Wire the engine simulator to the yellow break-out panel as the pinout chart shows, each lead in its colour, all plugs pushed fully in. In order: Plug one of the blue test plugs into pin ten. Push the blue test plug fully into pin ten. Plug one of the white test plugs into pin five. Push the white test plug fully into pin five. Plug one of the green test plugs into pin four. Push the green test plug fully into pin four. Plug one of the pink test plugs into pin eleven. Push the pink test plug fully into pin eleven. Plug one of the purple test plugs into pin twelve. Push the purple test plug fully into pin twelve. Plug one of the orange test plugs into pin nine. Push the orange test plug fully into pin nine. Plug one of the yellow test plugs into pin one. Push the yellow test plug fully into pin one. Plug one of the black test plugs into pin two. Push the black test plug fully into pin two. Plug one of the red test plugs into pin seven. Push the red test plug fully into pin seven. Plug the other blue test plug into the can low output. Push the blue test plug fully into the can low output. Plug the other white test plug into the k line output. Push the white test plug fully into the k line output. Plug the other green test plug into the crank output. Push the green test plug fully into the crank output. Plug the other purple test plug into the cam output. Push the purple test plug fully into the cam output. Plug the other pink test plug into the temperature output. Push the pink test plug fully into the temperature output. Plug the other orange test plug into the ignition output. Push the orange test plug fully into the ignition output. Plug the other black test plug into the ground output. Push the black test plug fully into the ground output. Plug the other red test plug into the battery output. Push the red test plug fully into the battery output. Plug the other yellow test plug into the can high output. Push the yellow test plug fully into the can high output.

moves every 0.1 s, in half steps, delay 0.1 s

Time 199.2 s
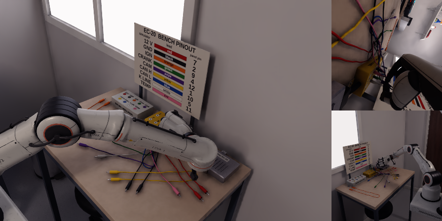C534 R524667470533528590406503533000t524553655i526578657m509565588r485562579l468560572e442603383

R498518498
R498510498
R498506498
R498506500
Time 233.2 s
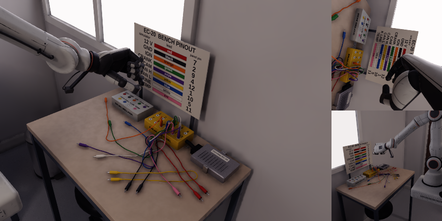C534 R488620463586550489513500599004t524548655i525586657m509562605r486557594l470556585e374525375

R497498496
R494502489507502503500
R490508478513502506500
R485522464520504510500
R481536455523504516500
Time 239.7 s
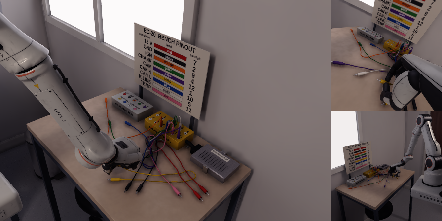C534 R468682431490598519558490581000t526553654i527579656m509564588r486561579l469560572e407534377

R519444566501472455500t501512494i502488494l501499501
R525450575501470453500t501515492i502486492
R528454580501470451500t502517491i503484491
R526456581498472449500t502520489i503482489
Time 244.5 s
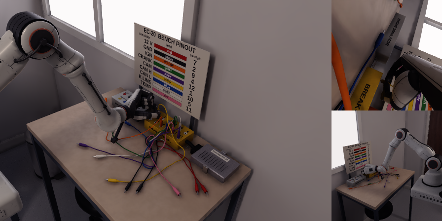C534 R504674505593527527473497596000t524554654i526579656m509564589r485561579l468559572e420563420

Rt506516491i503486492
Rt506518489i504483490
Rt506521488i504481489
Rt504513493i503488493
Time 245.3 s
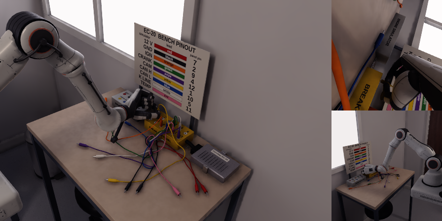C534 R504674505592527527473497596000t525553654i526580656m509564588r485561579l468559572e420563420

R506484501493500518500t500497500i499502500l501500500
R507474503489498527500
R507474503488498531500
R504482499489500529500i500501500m500499503r500499502l501499502
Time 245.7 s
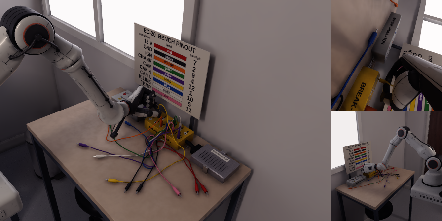C534 R505672506589538526473498596001t525551654i526583656m509564588r485561579l468559572e418558417

R504488499m500499508l500499502
Rt500499501m500500510r501497508l501498507
Rm500500509r500498506l501499505
Rt500504500i501496500m500499510r500498511l502498510
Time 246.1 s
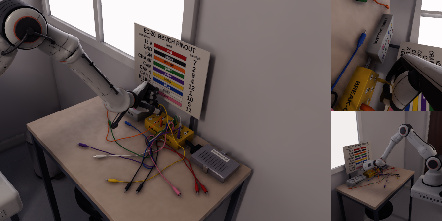C534 R505671506584550523473500596002t525550654i526584657m509563596r486559583l468558575e416555414

Rt500505500r500499508
Rt500505500i500495500
Rt500503500i500495500
Rt500498500i500498500
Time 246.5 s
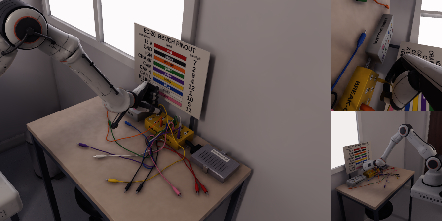C534 R505671506584550524473500596000t525554655i526580657m509562605r486557594l470555585e416555414

Rt501507497i502492496m500500499r500500498l500500498
Rt502517491i503483490m500500496r500500496l501500496
Rt504526485i505476484m500499495r500500496
Rm500500495r500500496l501501496
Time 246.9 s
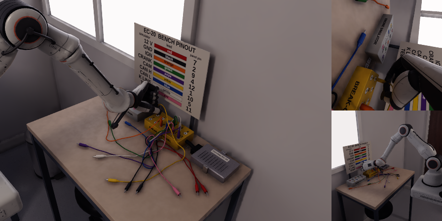C534 R505670506584549524473500596000t526556654i531578657m509562602r486557591l470555582e416555414

Rm500500495r500500496l501501496
Rt504524486m500500496r500501496
Rm500500496r500501496l500501497
Rm500500496r500501496l500501497
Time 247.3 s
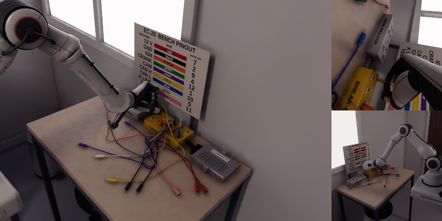C534 R505671506584550524473500596000t524556654i526577656m509561596r486557586l470557578e416555414

Rm500500496r500501496l500501497
Rm500501496r500501497l500501497
R498496498
Rm500502498r499502498l500501498
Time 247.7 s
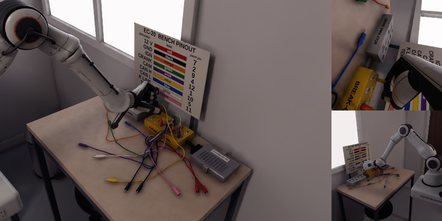C534 R505671506584550524473500596000t524556654i526577656m509562591r486558581l469558574e416555414

hold
hold
R498502498498498500500
R498508498498498502500
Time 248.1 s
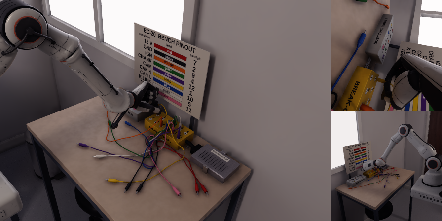C534 R505671506584549524472500596000t524556654i526577656m509564590r486560580l469559572e416555414

R498518498
R497530496
R495538495
R495540493
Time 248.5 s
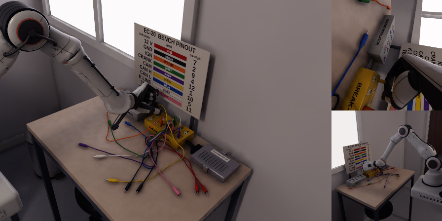C534 R505673507583550525472500596000t522556653i526577655m509564590r486560580l469559572e417556415

R494546491
R494548491
R494548491
hold
hold
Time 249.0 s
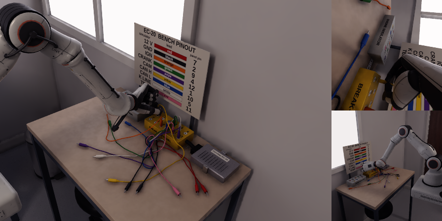C534 R505673507583549525472498596000t520556652i526577655m509564590r486560580l469559572e418557415

R494544491
R497530493
R497512493
R497500494
R499490496i505477486m500500499r500501499
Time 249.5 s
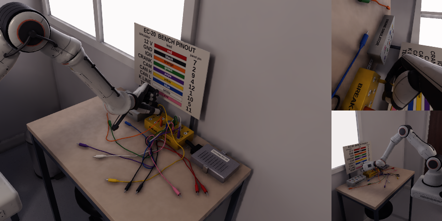C534 R505673507583551525472499596000t521556653i526577655m509564590r486560580l469559572e417556415

R499488496t505517491i503484490m500500503r500500502l501499502
R497488496t503503497i501498497m500496506r500499505l501498504
Rt501493500i498507500m499501511r500499509l501497510
Rt500492501i498508501m499500513r500498506l500498506
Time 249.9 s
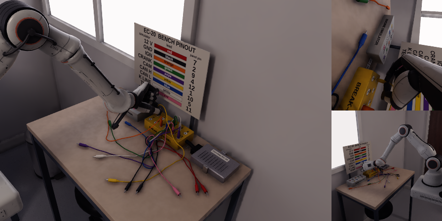C534 R505672506583551524472500596000t525555653i527578656m509561594r486559584l469557576e416555414

Rt500492502i498508502m500500508r500499503
Rt500497501i499503501m500499504r500500503l501500503
Ri499500500r500500503
Rt500501500m500500501r500500503
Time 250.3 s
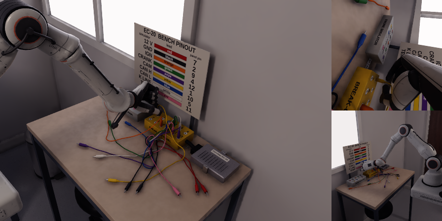C534 R505671506583551524472500596005t524547655i525586657m509562605r486558590l469556582e416555414

R495496497r500499502l500500502
R491492496r500499502
R480484492502498500500
R467476486503496504500
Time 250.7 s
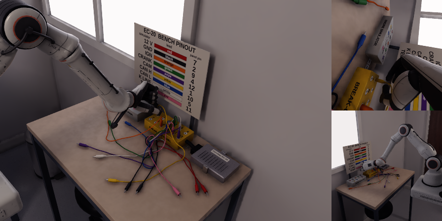C534 R504671506583550524472500596004t524548655i525586657m509561605r486557593l469556585e416554414

R458472473506492509500
R455472458511488514500
R461478434515484524500
R469488412517482533500
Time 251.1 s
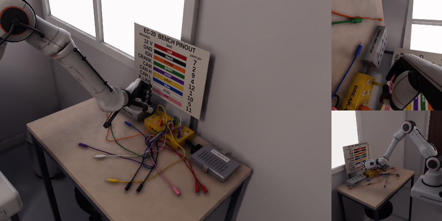C534 R494665499577555533465492593004t524548655i525586657m509561605r486557593l469556585e412546404

R479500392514480542500
R487512380511480547500
R492516375506480550500
R494518373498480551500
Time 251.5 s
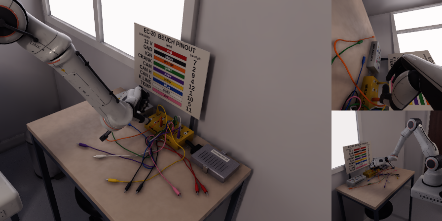C534 R489666477552570549458471586004t525548655i525586657m509561605r486557593l469556585e420545390

R497516376487478549500
R496518383478474547500
R495516389471474542500
R495516399464474537500
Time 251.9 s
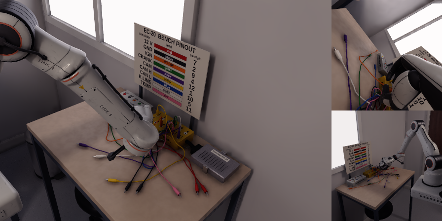C534 R487670455521585549455464582004t524548655i525586657m509561605r486557593l469556585e427548382

R494514407457474533500
R494514418452474528500
R494514426451476522500
R495518430453480519500
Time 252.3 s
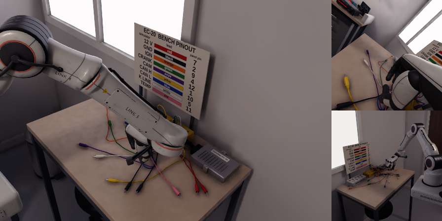C534 R484674431489598519445478581004t524548655i525586657m509561605r486557593l469556585e434556380

R494520436454484517500
R496522446460488512500
R496518460469492508500
R494512471479494506500
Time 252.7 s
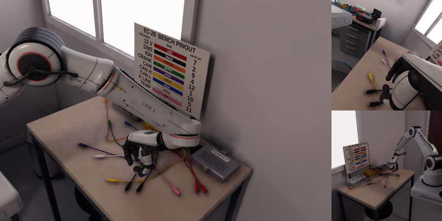C534 R483679417478597488438496578004t524548655i525586657m509561605r486557593l469556585e439562384

R497506484489496504500
hold
R498500498
hold
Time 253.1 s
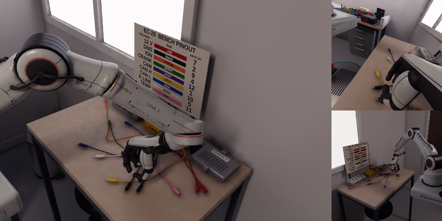C534 R483680414476595481436500577004t524548655i525586657m509561605r486557593l469556585e440564384

hold
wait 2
R498500500
hold
hold
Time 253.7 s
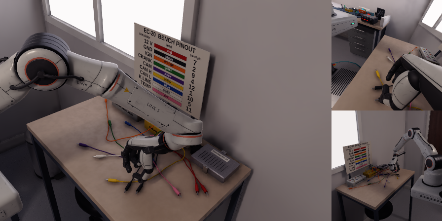C534 R483681414476595480436500577004t524548655i525586657m509561605r486557593l469556585e440564384

hold
R493508497t500497500i500502500
R489518496
R487532494
R484540493
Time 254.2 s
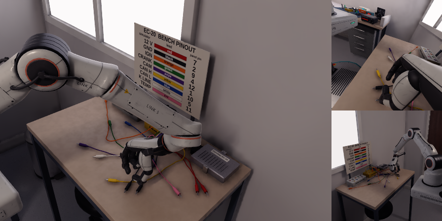C534 R481684413476595480436500577008t524546655i525588657m509562606r486557593l469556585e440565384

R486538492
R490530492
R493520493
R495512497
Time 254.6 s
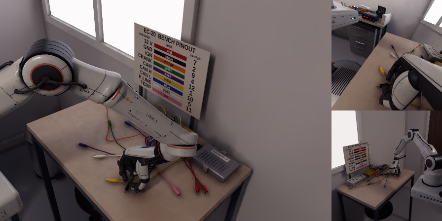C534 R479692412476595480436500577008t524545655i525588657m509562606r486557593l469556585e442567384

R498508498
R498508498
R498508498t499499500i499501500
Rt499506500
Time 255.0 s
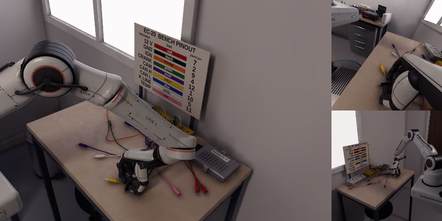C534 R479693412476595481436500577008t525546655i525588656m509562606r486557593l469556585e442568384

hold
hold
Rt499503500i500501501
hold
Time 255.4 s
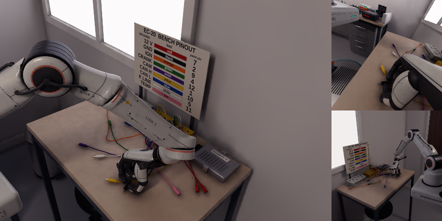C534 R479693411476595481436500577003t525551655i525588655m509562606r486557593l469556585e442568384

Rt499502500
Rt499502500i499502501
Rt499502500
Rt499503500
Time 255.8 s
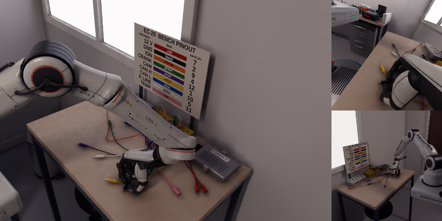C534 R479693411476595481436500577001t525552655i525589655m509562606r486557593l469556585e442568384

hold
hold
Rt499502500
hold
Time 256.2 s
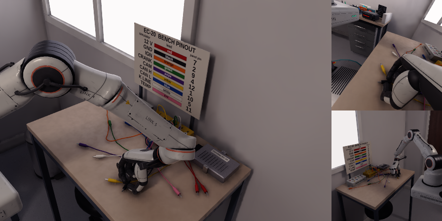C534 R479693411476595481436500577000t525555655i525589655m509562606r486557593l469556585e442568384

Rt499502500
Rt500502500
Rt500502500
Rt499502500
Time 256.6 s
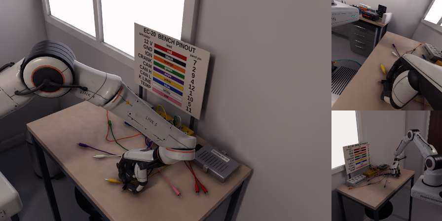C534 R479693411476595481436500577000t525556655i525589655m509562606r486557593l469556585e442568384

Rt499503500
hold
Rt500502498i500497500m500500499l501500499
Rt502511493i502488496m500500496r500500497l501500497
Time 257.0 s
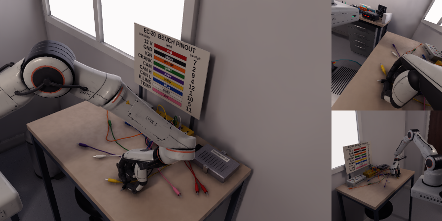C534 R479693411476595481436500577000t525558655i525589655m509562606r486557593l469556585e442568384

Rt503520487i504480490m500499495r500500496l501501496
Rt503521487i504479490m500500495r500500496l501501496
Rm500500495r500500496l501501496
Rm500500496r500500496l501501497
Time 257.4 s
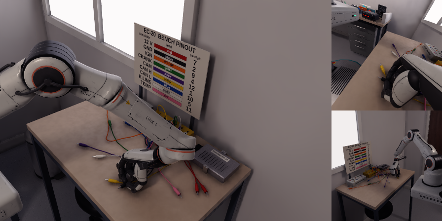C534 R479693412476595481436500577000t526561653i527586654m509561599r486557589l470557580e442568384

Rt503521487i503479490m500500496r500501496l500501497
Rm500500496r500501496l500501497
Rt502522486m500500496r500501496l500501497
Ri499479489m500500496r499501496l500501497
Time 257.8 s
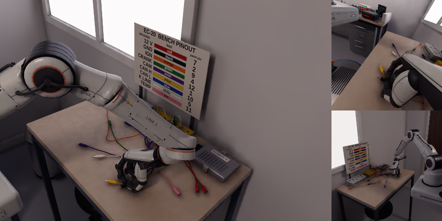C534 R479693412476595481436500577000t527560653i531585654m509562595r486558584l470558576e442568384

hold
Rm500502498r499502498l500501498
hold
R498500498t502520487i497481490m500501500r500501500
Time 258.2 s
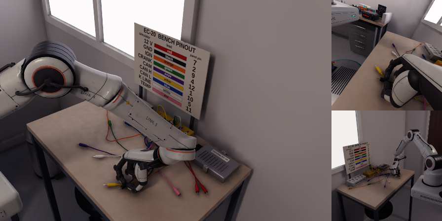C534 R479693411476595481436500577000t526560654i533584654m509563590r486560580l469559573e442568384

R498498500500500500500t500508494i494489496m500499506r500498504l502497503
R498496500t499493500i493498501m500499508r500498509l501497509
Rt499488501i494502502m500500509r500499507l501497510
R498496500t500488501i498503502m500500509r500499504
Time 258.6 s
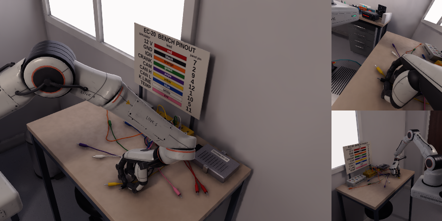C534 R479693412476595481436500577000t525556653i527583655m509562597r486558587l470556579e442568384

R498488498i498504502m500500507r500500503
R493486497t500498501i498503502m500500503r500500503l500500502
R488490492t500501500i499501500m500500502r500500503
R488500490i500499499r500500503
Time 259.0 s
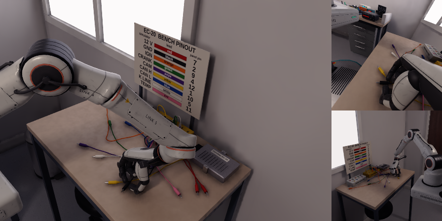C534 R479691411476595481436500577007t524546655i525587657m509562604r486557591l470555584e441566384

R493508495
R496514499
R498512498
R500506498
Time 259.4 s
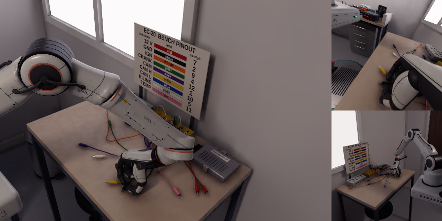C534 R478693410476595481436500577005t524547654i525587656m509562605r486557593l470555585e441566384

R500506498t500502500i500498501
Rt500504500i500501501
hold
Rt500503500
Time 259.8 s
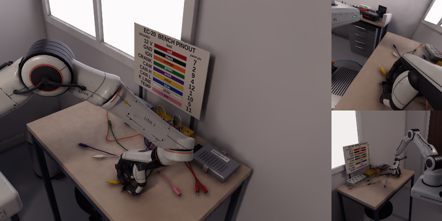C534 R478693411476595481436499577003t525549654i525586656m509562605r486557594l470555585e442567384

Rt499503500
Ri499501501
Rt500503500
hold
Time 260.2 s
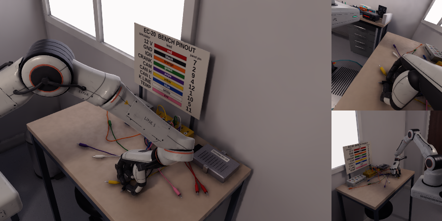C534 R478693410476595481436499577000t524553654i525587655m509562606r486557594l470555585e442567384

Rt500502500
Rt500502500i500501501
Rt500503500
hold
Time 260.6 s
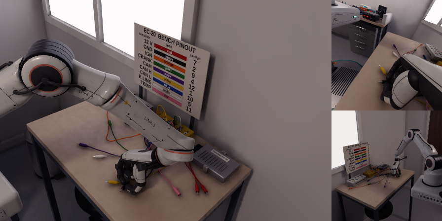C534 R478693410476595481436499577000t525555654i525587655m509562606r486557594l470555585e442567384

Ri499502501
Rt501506496i501493498m500500498r500500498l501500498
Rt501509494i501490496m500499495r500500496l501500496
Rt501506496i501492497r500500496
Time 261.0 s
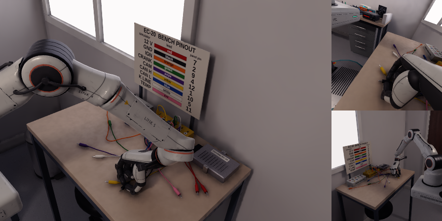C534 R478693411476595481436499577000t525559653i526586654m509562604r486557592l470556584e442567384

Rt500506497i501493498m500500495r500500496l500501497
Ri501492498r500501497l500501497
Rt500507497m500501497r500501497
Rt501508496i502491497m500501498r500501498l500501498
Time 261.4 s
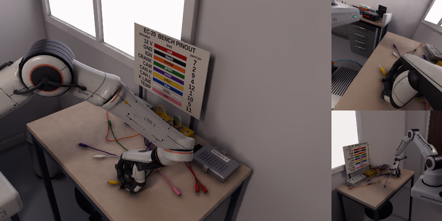C534 R478693411476595481436499577000t525559653i526585654m509562598r486558587l470557579e442567384

hold
Rt501510495i502490496m500500498r500501499
hold
Ri501489496r499501499l501500499
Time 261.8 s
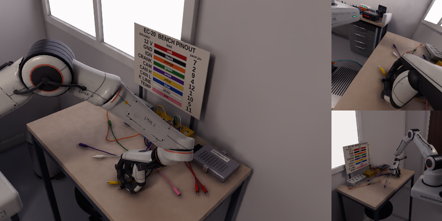C534 R478693411476595481436499577000t526559653i526585654m509563596r486559586l469557578e442567384

Rt501511494i501488496m500500499r499500499
hold
Rt501513493i502487495r500500499l500500499
hold
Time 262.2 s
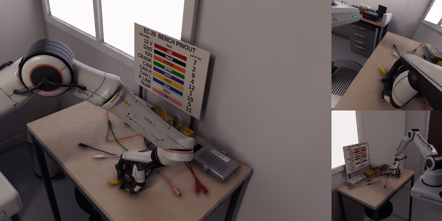C534 R478693411476595481436499577000t525559653i526585654m509562595r486559585l470558577e442567384

R500498498t502514492i503486494m500500499r500501499
R498488498
R498478500t502515492i503484493m500501498r500501499l501501499
R498472500m500501498r500501498l501501498
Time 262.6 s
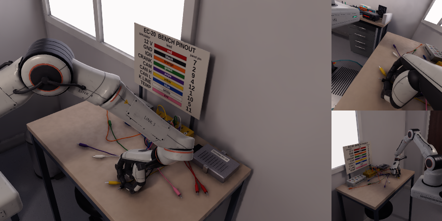C534 R478692411476595481436500577000t526559653i526584655m509562594r486559584l469558576e441566384

R498478500t500512494i501488495m500501496r500501496l500501497
R498488498t500510495i501491496l500501497
Rr500501498
hold
